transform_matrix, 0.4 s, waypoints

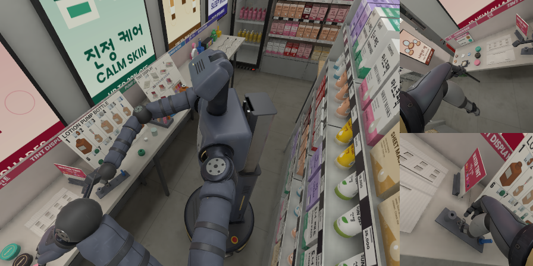R 618 26 865, 4 -4 -100, 77 -63 6, 12, tips 15 28 125, 15 65 126, 6 43 75, -10 40 66, -21 39 60. L 466 394 1184, 0 0 -100, -100 0 0, 96, tips 15 12 123, 21 -106 124, 4 -106 125, -13 -107 122, -28 -104 102. Base. Camera 143 551 1731, -3 -69 -72, -100 7 -3
right matrix: 0.634 0.772 0.042 0.618 0.774 -0.632 -0.041 0.026 -0.005 0.058 -0.998 0.865; gripper: 0.012; thumb: 0.015 0.028 0.125; index: 0.015 0.065 0.126; middle: 0.006 0.043 0.075; ring: -0.010 0.040 0.066; little: -0.021 0.039 0.060
left matrix: 0.001 -1.000 0.000 0.466 -1.000 -0.001 0.000 0.394 0.000 0.000 -1.000 1.184; gripper: 0.096; thumb: 0.015 0.012 0.123; index: 0.021 -0.106 0.124; middle: 0.004 -0.106 0.125; ring: -0.013 -0.107 0.122; little: -0.028 -0.104 0.102
base: 0.000 0.000 0.000

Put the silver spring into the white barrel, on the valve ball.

right matrix: 0.645 0.763 0.043 0.618 0.764 -0.644 -0.040 0.026 -0.003 0.059 -0.998 0.859; gripper: 0.000; thumb: 0.015 0.037 0.125; index: 0.016 0.057 0.126; little: -0.021 0.039 0.059
left matrix: 0.001 -1.000 0.000 0.467 -1.000 -0.001 0.000 0.394 0.000 0.000 -1.000 1.184
